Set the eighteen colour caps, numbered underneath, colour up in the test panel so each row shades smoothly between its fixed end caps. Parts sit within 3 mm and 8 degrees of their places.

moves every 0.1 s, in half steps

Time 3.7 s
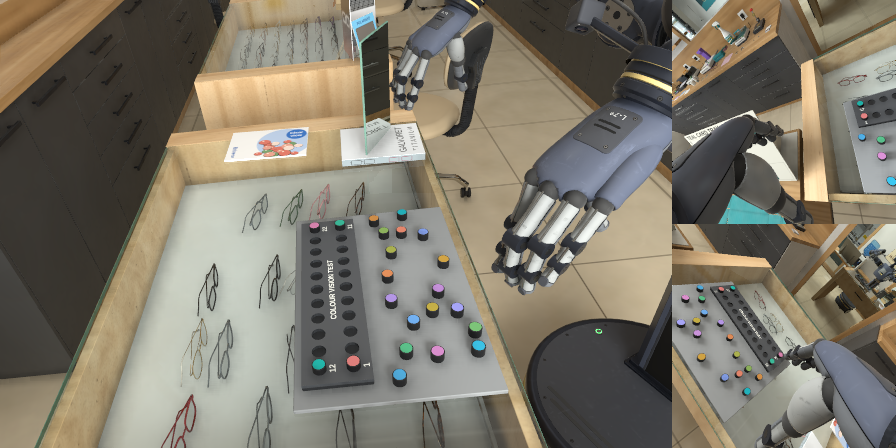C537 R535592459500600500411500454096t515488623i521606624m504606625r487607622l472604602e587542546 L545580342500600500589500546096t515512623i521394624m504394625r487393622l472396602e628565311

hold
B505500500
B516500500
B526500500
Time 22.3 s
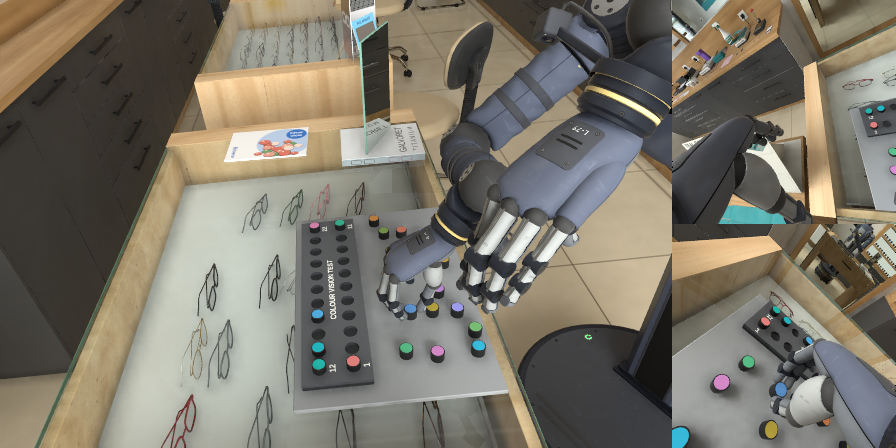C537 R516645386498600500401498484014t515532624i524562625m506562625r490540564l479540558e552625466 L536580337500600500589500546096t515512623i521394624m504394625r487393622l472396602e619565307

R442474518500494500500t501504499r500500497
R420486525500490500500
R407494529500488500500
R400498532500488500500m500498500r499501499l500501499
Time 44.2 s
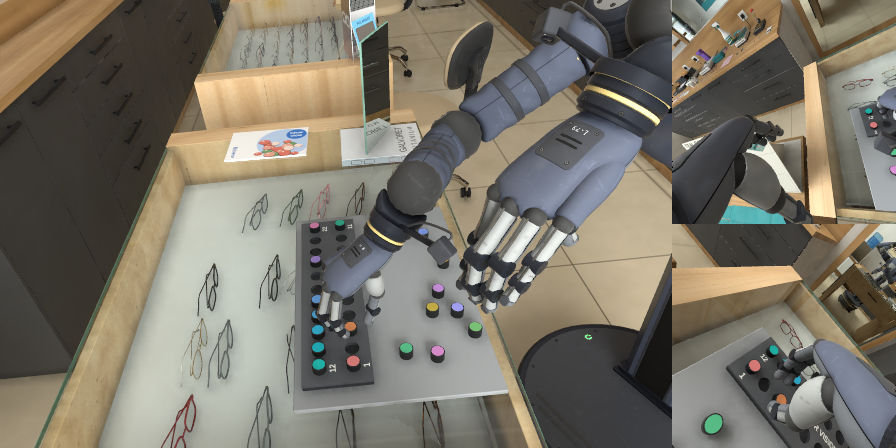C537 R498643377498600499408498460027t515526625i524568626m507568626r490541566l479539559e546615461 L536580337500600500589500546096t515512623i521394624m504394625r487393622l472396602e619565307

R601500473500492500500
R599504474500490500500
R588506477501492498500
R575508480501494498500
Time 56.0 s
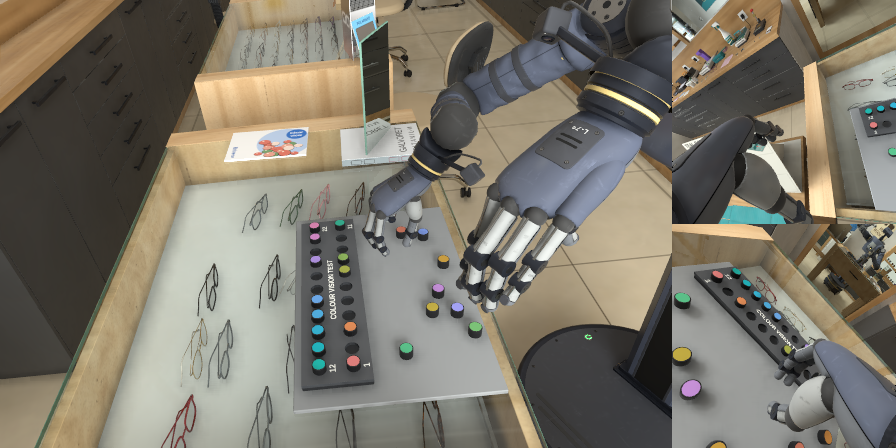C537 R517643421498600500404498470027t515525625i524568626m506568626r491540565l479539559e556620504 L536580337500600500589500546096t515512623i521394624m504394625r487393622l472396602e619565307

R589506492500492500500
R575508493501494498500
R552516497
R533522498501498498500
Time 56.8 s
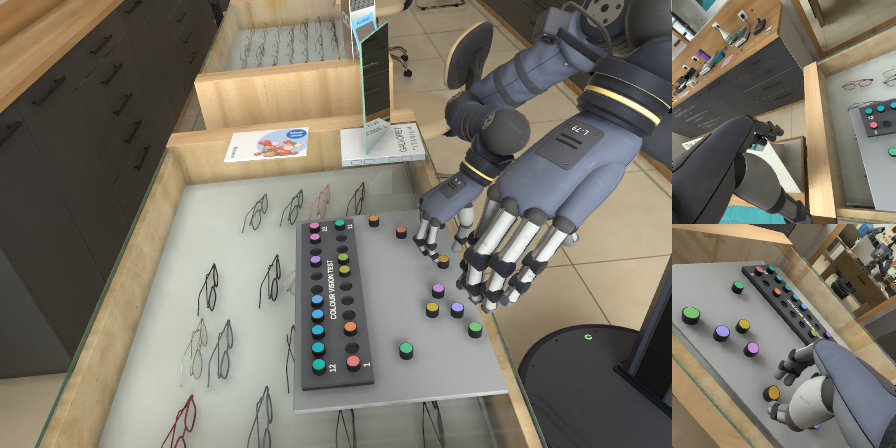C537 R535647419498600500406498466027t515525625i524568626m506568626r491540565l478539560e560625505 L536580337500600500589500546096t515512623i521394624m504394625r487393622l472396602e619565307

R500514500
R500524500t500506500i499494500m500495500
R499522502t500507500i499493500
R500516500t500507499i500493499m500494499
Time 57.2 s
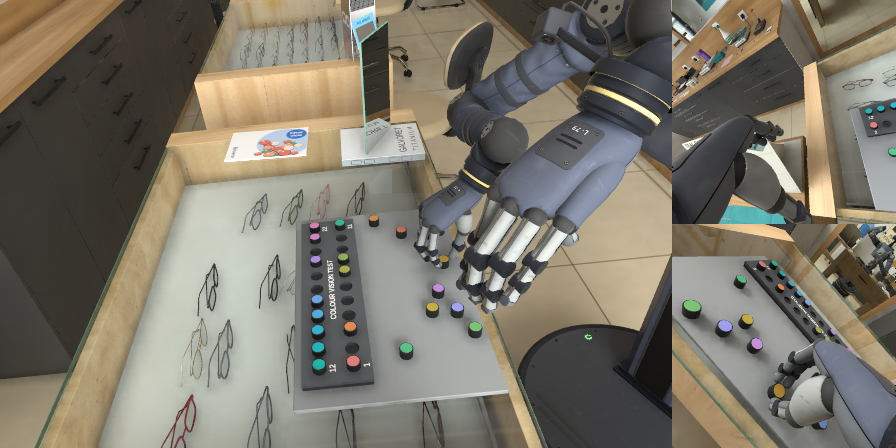C537 R535651419498600500406499466019t515530625i524564626m506564626r491540565l478539560e562626506 L536580337500600500589500546096t515512623i521394624m504394625r487393622l472396602e619565307

Rt500507499i500493499m500494499
R500500500t500501500i500498500m500495500
R500484500t500505498i499497499m500499499l501500499
R498468499t500506498r499501498l501500498
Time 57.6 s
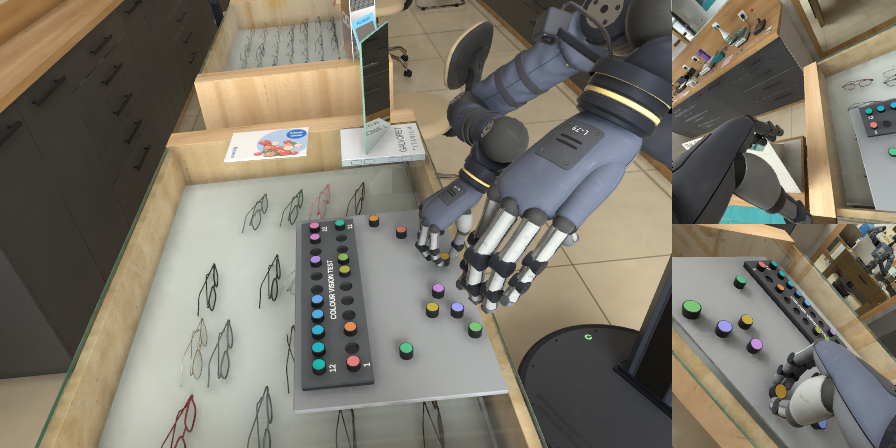C537 R535650419498600500406498466015t515531625i524560626m506562625r491540565l479539559e562626506 L536580337500600500589500546096t515512623i521394624m504394625r487393622l472396602e619565307

R489462494m500500499r499500497l500500497
R477462487t501505499
R454472479r500501497l500500498e473484474
R435486469e472486468
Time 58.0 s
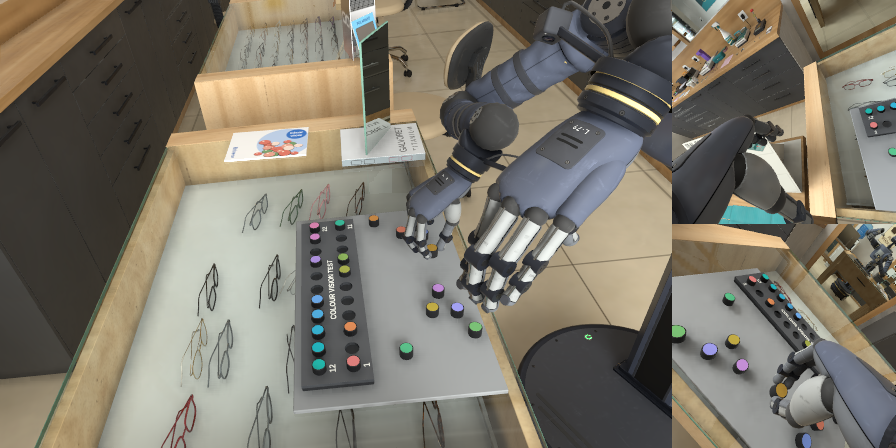C537 R528643416499600500406499466015t515532624i524561626m506563625r490541562l478540556e557624501 L536580337500600500589500546096t515512623i521394624m504394625r487393622l472396602e619565307

R417494459500502500500e471490457
R407496454e472490448
R403498452e473488446
R404502454499502502500e475486445
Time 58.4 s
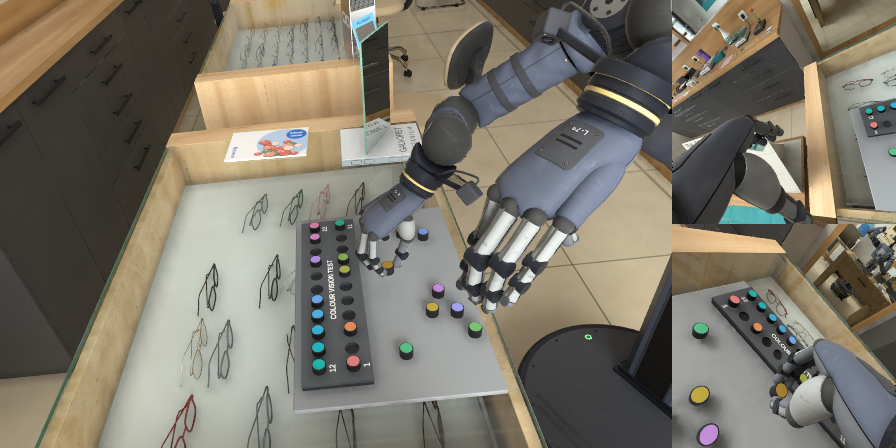C537 R507642405499600500406499467015t515532624i524561626m506563625r490541561l479539556e551621490 L536580337500600500589500546096t515512623i521394624m504394625r487393622l472396602e619565307

R415506460e480486450
R428508465
R448516474
R467520484
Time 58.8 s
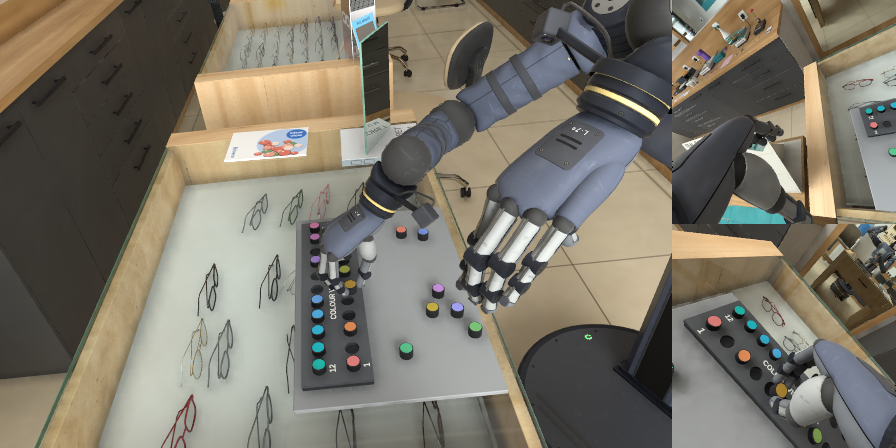C537 R493645399499600500405499467015t515532624i524561626m506563625r490541561l479539556e547618479 L536580337500600500589500546096t515512623i521394624m504394625r487393622l472396602e619565307

R485514494
hold
hold
hold
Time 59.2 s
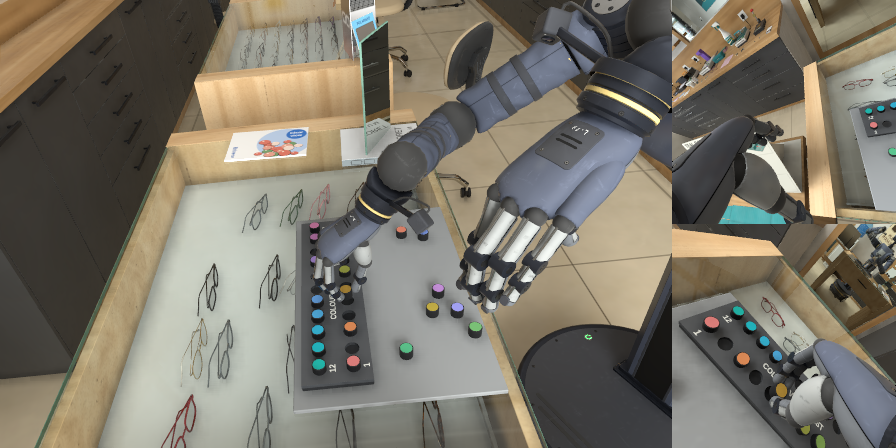C537 R492646398498600500405498468015t515532624i524561626m506563625r490541561l479539556e547619478 L536580337500600500589500546096t515512623i521394624m504394625r487393622l472396602e619565307

R501508498
R502514496
R503512499
R502508501t501503499i500498499l500501499
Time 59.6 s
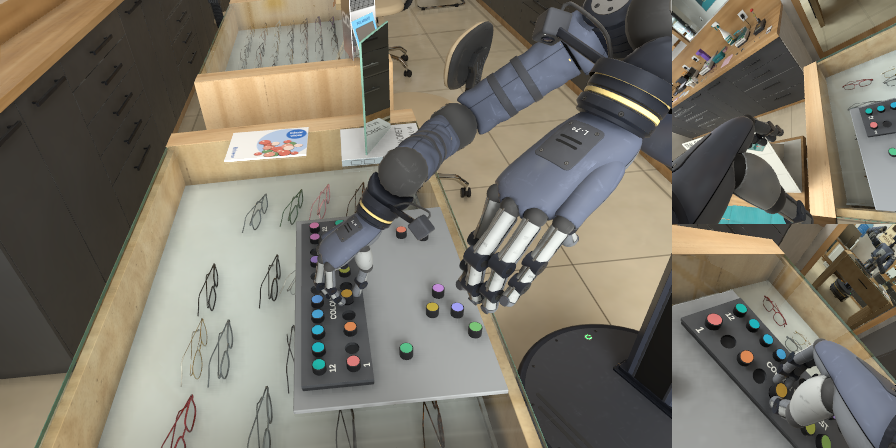C537 R492649398498600500405498468015t515532624i524561626m506563625r490541561l479540556e548619478 L536580337500600500589500546096t515512623i521394624m504394625r487393622l472396602e619565307

R500506500t500501500i500499500m500499500l500500499
Rt500499500i500501500m500501500l500499500
R500500500t500498500i500502500m500503500l500499501
R500496500t500497500i500504500m500504500
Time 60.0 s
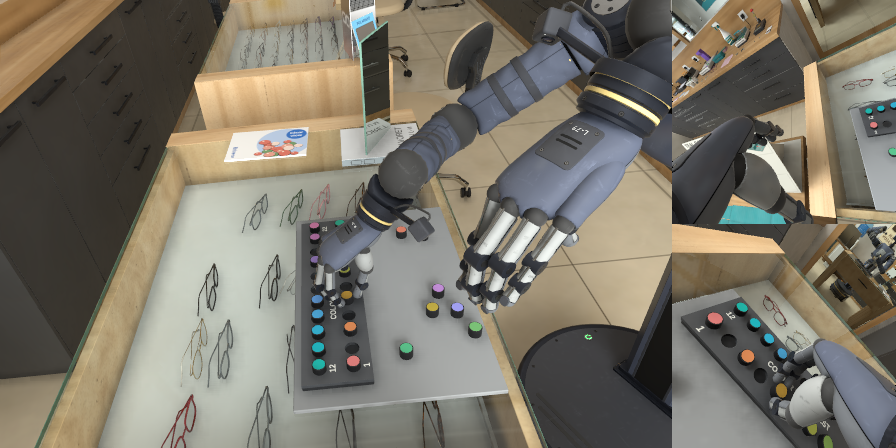C537 R492649398498600500405498468018t515530625i524563625m506564625r490541561l478539556e548620478 L536580337500600500589500546096t515512623i521394624m504394625r487393622l472396602e619565307

R500486500t500496500i500505500m500505500
R503478499t500496500i500505500m500503500r500500502l501500502
R513478498r500499503
R527484497500498500500r500499503
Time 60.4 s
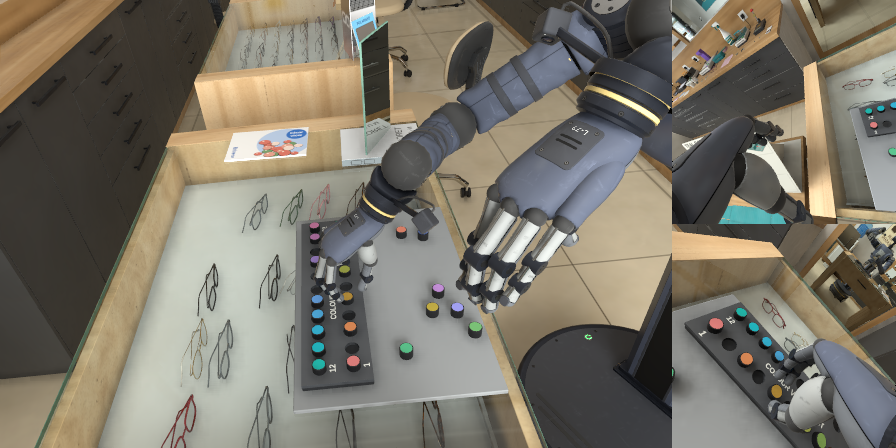C537 R494645397498600500406498467027t515526625i524568626m506568625r490541563l479539558e547619478 L536580337500600500589500546096t515512623i521394624m504394625r487393622l472396602e619565307

R549490490500496500500r500499503l500500502
R569492486500494500500r500500502
R584496484500492500500
R589500483500492500500r500500501e512516502
